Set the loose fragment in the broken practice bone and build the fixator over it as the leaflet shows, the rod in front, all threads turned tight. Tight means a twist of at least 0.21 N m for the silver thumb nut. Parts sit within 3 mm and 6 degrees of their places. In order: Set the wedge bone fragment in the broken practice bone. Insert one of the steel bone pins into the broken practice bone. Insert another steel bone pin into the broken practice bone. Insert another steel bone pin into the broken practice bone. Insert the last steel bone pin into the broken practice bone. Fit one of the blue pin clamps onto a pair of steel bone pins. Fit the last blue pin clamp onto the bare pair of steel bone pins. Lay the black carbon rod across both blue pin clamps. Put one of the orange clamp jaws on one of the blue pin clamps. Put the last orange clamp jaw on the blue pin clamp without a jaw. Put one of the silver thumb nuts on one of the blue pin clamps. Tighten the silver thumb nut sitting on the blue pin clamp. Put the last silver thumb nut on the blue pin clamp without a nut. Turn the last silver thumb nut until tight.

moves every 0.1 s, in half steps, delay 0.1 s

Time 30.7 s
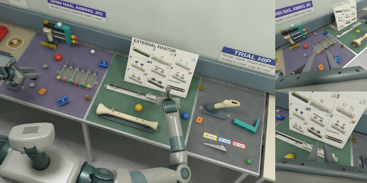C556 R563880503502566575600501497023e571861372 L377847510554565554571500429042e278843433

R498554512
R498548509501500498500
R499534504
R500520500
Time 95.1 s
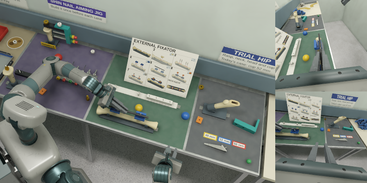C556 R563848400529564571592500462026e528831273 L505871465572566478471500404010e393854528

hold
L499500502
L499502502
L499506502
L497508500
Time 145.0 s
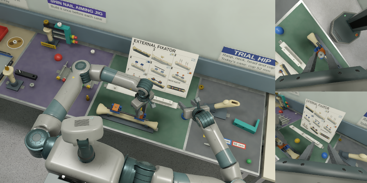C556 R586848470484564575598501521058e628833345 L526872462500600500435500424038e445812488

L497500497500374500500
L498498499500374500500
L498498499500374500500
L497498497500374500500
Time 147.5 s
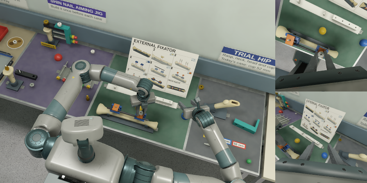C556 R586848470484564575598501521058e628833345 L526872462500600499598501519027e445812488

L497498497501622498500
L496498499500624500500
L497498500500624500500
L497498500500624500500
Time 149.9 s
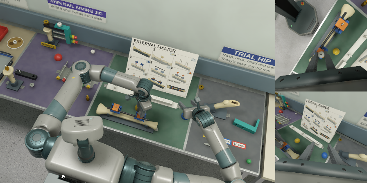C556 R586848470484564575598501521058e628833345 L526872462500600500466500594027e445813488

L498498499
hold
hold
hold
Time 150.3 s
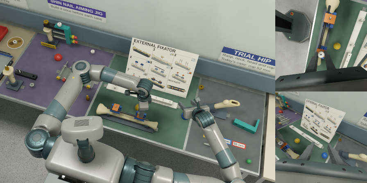C556 R586848470484564575598501521058e628833345 L526872462500600500491500600027e445813488

L498498499500500500511
hold
hold
hold
L496498499500478500500
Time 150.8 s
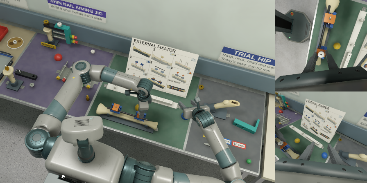C556 R586848470484564575598501521058e628833345 L526872463500600500492500600038e445813487

L496498499500438500500
L496498499500402500500
L498498499501382498500
L498498499500376500500
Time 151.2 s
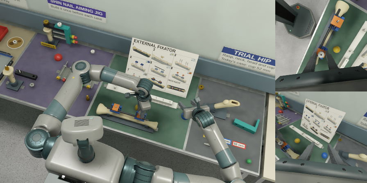C556 R586848470484564575598501521058e628833345 L526872463500600499462500592038e445813488

L497498500500376500500
L496498499500376500500
L496498499502376501500
L497498497502376501500e503506500
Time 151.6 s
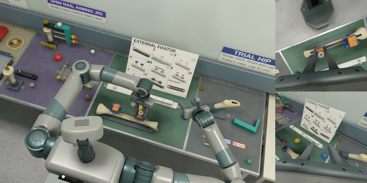C556 R586848470484564575598501521058e628833345 L526872463500600499409500541038e445812488

L497498497500376500500
L497500497500376500500
L498498499500376500500
L498498499500376500500
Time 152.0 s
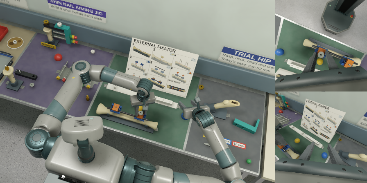C556 R586848470484564575598501521058e628833345 L525872463499600500406499466038e445813488

L498498499501378498500
L497498497501378498500
L497498497500376500500
L497498497500376500500
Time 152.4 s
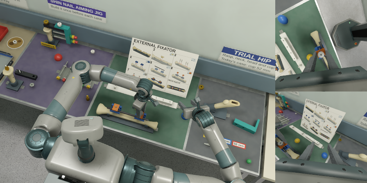C556 R586848470484564575598501521058e628833345 L526872463500600500455500411038e445813488

L498498499500376500500
L498498499502376501500
L497498500502376501500
L496498499502376501500
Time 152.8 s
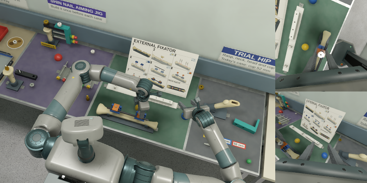C556 R586848470484564575598501521058e628833345 L526872462500600500529500404038e445812488

L497498497500376500500
L497498497501376498500e503506500
L498498499501376498500
L498498499500376500500
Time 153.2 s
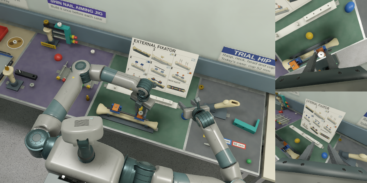C556 R586848470484564575598501521058e628833345 L525872462500600500587500451038e445812488

L498498499500376500500
L498498499500400500500
L497498497500440500500
hold
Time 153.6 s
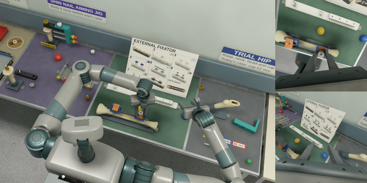C556 R586848470484564575598501521058e628833345 L526872462500600500598500522038e445813488

L496498499
hold
hold
L498498499500500500462
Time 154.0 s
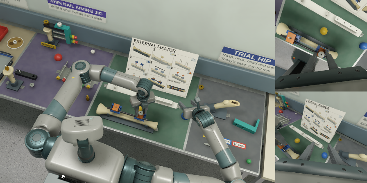C556 R586848470484564575598501521058e628833345 L525872462500600499595500532038e444813488

hold
hold
hold
L497498497500524500500
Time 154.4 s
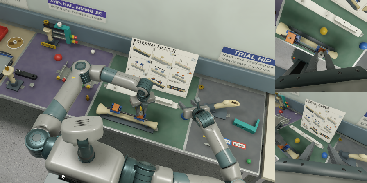C556 R586848470484564575598501521058e628833345 L526872462500600499595500532026e445813488

L496498499500564500500
L496498499500600500500
L496498499500618500500
L496498499500622500500
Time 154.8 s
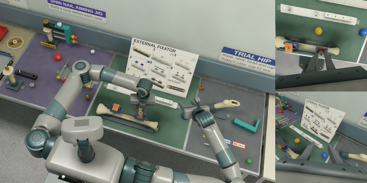C556 R586848470484564575598501521058e628833345 L525872462500600499600500492026e445813488

L496498499500624500500
L497498500500624500500
L497500500500624500500
L497500500500624500500
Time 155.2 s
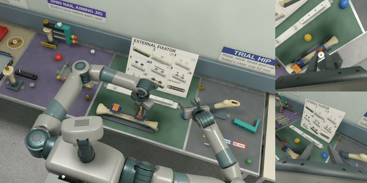C556 R586848470484564575598501521058e628833345 L525872463500600499567500426026e444813488

L497500500500624500500
L497500500500624500500
L497500500500624500500
L497498500500624500500
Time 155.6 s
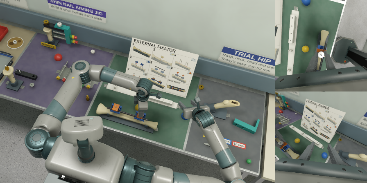C556 R586848470484564575598501521058e628833345 L525872463500600499497499400026e444813488

L497498500501624498500
L497498500503624500500
L497498500503624500500
L497498500500624500500
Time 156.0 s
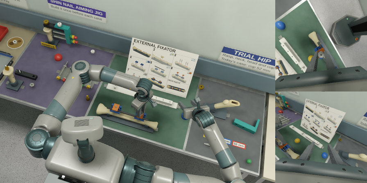C556 R586848470484564575598501521058e628833345 L525872463500600500422500437026e444813488

L497498500500624500500
L497498500500624500500
L497498500501624498500
L497498500501624498500
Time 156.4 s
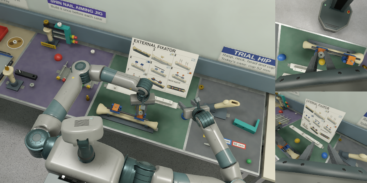C556 R586848470484564575598501521058e628833345 L525872463500600499400500499026e444813488

L500498500501624498500
L500498500502624501500
L498498499502624501500
L498498499501624498500
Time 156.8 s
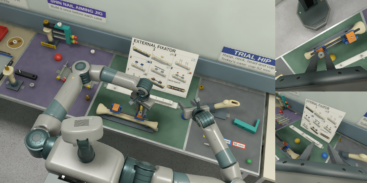C556 R586848470484564575598501521058e628833345 L526872463499600499427500568026e445813488

L498498499501624498500
L498498499500600500500
L498498499500560500500
hold
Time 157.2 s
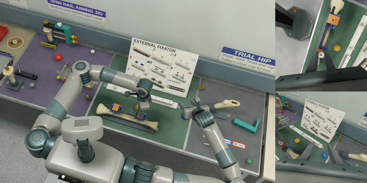C556 R586848470484564575598501521058e628833345 L526872463500600499486501599026e445813488

hold
hold
hold
L496498499501500498512
hold
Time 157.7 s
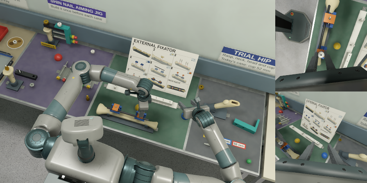C556 R586848470484564575598501521058e628833345 L526872463500600499492501600026e445813488

hold
hold
L498498499502478501500
L498498499502438501500
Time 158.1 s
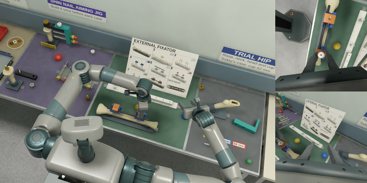C556 R586848470484564575598501521058e628833345 L526872463500600500492500600038e444813488

L498498499500402500500
L498498499500382500500
L497498497500376500500
L497498497500376500500
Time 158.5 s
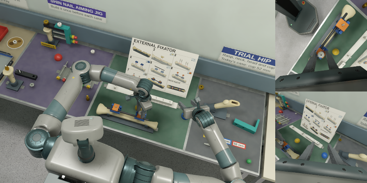C556 R586848470484564575598501521058e628833345 L526872463500600500446500584038e445813488

L497498497500376500500
L497498500500376500500
L497498500500376500500
L497500500500376500500
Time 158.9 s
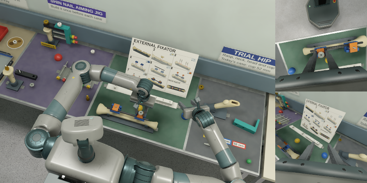C556 R586848470484564575598501521058e628833345 L526872463499600500403500523038e445812488

L497500497500376500500
L497498497500376500500e504510498
L497498497501376498500
L498498499503376500500
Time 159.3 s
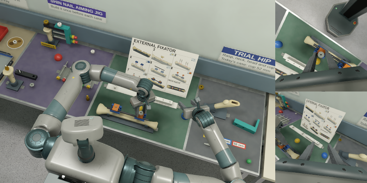C556 R586848470484564575598501521058e628833345 L526873463499600499414499449038e445813488

L498498499500376500500
L498498499500376500500
L498498499500376500500
L497498497500376500500
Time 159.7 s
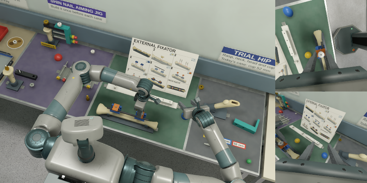C556 R586848470484564575598501521058e628833345 L526873463500600500473499404038e445813488

L497498497500376500500
L497498497500376500500
L498498499502376501500
L497498500502376501500
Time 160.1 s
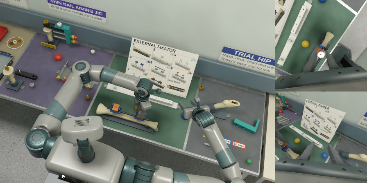C556 R586848470484564575598501521058e628833345 L526873463500600499547499412038e445813488

L498498499502376501500
L496498499501376498500
L497498497501376498500
L497498500500376500500
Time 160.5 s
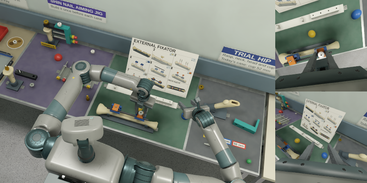C556 R586848470484564575598501521058e628833345 L526873463500600500595500469038e445813488

L498498499500398500500
L498498499500440500500
L497498497502476501500
hold
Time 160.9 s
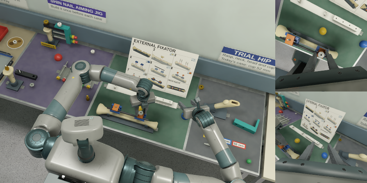C556 R586848470484564575598501521058e628833345 L526873463500600500595500531038e444813488

hold
hold
L498498499500500500462
hold
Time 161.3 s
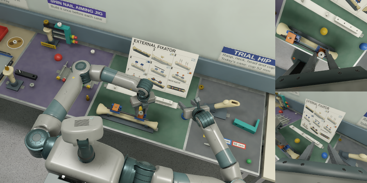C556 R586848470484564575598501521058e628833345 L526873463499600500594501533038e445813488

hold
hold
L496498499498524499500
L496498499498562499500
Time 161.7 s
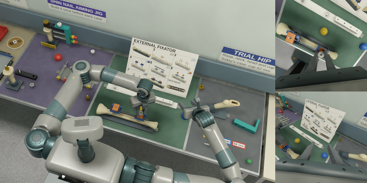C556 R586848470484564575598501521058e628833345 L526873463499600500595501532027e445813487

L497498500498598499500
L498498499500616500500
L498498499501620498500
L497498497501622498500
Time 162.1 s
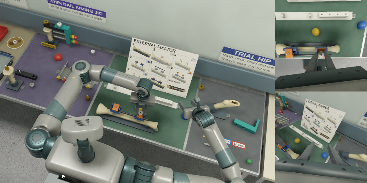C556 R586848470484564575598501521058e628833345 L526873463500600499597500475027e445813488

L497498497500622500500
L497498497500622500500
L498498499500622500500
L497498500500622500500
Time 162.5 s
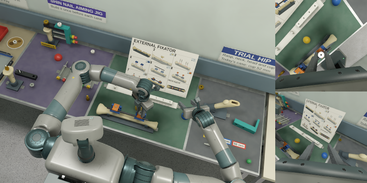C556 R586848470484564575598501521058e628833345 L526873463500600500554500416027e445813488

L497498500500622500500
L496498499500622500500
L496498499500622500500
L497498500502622501500
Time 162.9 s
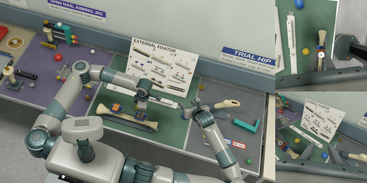C556 R586848470484564575598501521058e628833345 L526873463500600499482499402027e444813488

L497498500502622501500
L498498499502622501500
L498498499500622500500
L497498500500622500500
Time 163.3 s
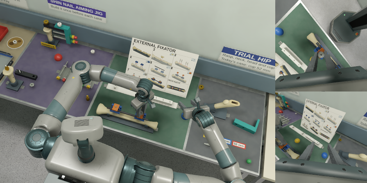C556 R586848470484564575598501521058e628833345 L526873463500600499420499440027e445813488

L497498500500620500500
L497498500501620498500
L497498500501622498500
L497498500501622498500
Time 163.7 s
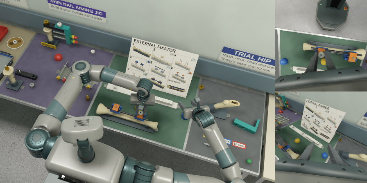C556 R586848470484564575598501521058e628833345 L526873463500600499401500510027e445813488

L497498500500612500500
L498498499500596500500
L497498497500580500500
L497498497501572498500
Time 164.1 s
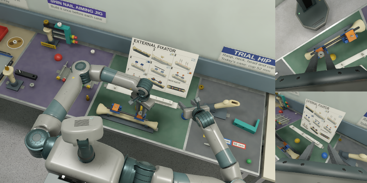C556 R586848470484564575598501521058e628833345 L526873463500600499427500569027e445813488

L496498499501570498500
L496498499500570500500
L496498499500558500500
L497498500502536501500
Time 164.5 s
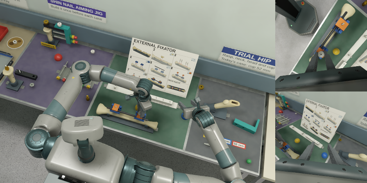C556 R586848470484564575598501521058e628833345 L526873463500600499461501592027e444813488

hold
hold
hold
L496498499500520500500
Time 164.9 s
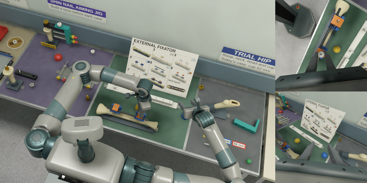C556 R586848470484564575598501521058e628833345 L526873463500600500470500596027e445813488

L496498499500536500500
L496498499500536500500
hold
hold
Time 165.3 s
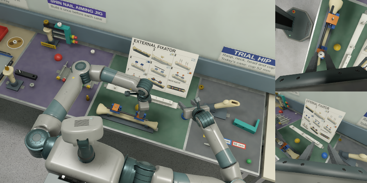C556 R586848470484564575598501521058e628833345 L526873462500600499486501599027e445813488

hold
hold
L497498500500500500515
hold
L498498499
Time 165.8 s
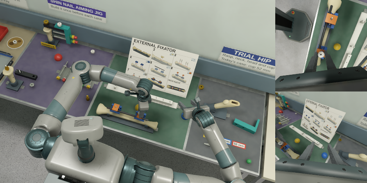C556 R586848470484564575598501521058e628833345 L526873463500600499488501599042e445813488

hold
L498494499
L498490499
L497478497
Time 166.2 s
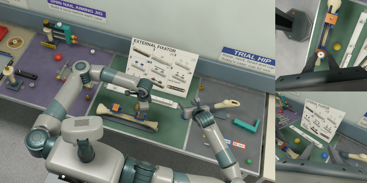C556 R586848470484564575598501521058e628833345 L526873463500600499488501599042e445813488

L497464497
L498456499
L498458499
L497468497500476500500
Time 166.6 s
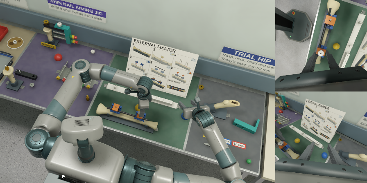C556 R586848470484564575598501521058e628833345 L526868463500600499488501599042e445810487

L497482497502432501500
L498492499502394501500
L498498499500374500500
L497498500501368498500
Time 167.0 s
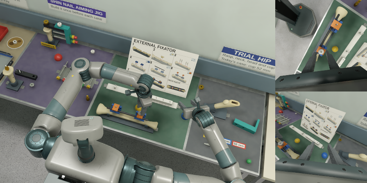C556 R586848470484564575598501521058e628833345 L526864463499600500456500590042e445807487

L496498499501368498500
L492498501500388500500
L485496503500426500500
L470496509500456500500
